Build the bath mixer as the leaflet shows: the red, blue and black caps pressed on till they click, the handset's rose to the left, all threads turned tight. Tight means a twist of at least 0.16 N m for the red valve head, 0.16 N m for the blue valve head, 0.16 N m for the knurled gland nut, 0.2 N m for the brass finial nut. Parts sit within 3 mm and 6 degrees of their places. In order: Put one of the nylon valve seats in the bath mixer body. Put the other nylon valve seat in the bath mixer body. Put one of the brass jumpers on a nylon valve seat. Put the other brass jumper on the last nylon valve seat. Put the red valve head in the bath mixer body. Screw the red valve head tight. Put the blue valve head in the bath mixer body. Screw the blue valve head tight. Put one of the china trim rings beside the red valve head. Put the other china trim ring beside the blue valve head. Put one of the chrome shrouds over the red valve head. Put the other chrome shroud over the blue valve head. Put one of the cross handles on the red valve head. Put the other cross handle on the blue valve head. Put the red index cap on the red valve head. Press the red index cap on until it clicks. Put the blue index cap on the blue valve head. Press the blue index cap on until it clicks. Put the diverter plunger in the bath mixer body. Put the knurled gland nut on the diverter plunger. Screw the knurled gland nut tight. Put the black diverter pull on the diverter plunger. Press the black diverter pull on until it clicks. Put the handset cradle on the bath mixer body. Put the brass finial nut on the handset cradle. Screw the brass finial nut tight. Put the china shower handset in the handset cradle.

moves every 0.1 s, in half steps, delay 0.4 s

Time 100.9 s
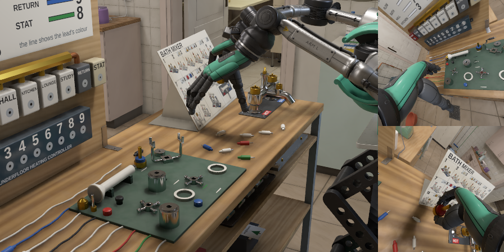C521 R526614651500600501414499552027t515525624i524568625m506568625r490542556l478541551e610568692 L514596519500600500600500498096t515512623i521394624m504394625r487393622l472396602e603579472

R526500538498436499500e564514539
R525500540500436500500e552516527
R525500540500434500500
R526498538498434499500
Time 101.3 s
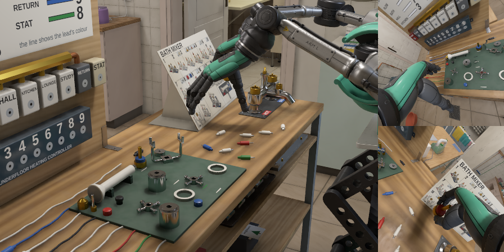C521 R531614658500600500401500511027t515525624i524568625m506568625r490542556l478541551e625572704 L514596519500600500600500498096t515512623i521394624m504394625r487393622l472396602e603579472

R526500538499434497500
R525498540499434497500
R526498538498434499500
R526500538498434499500
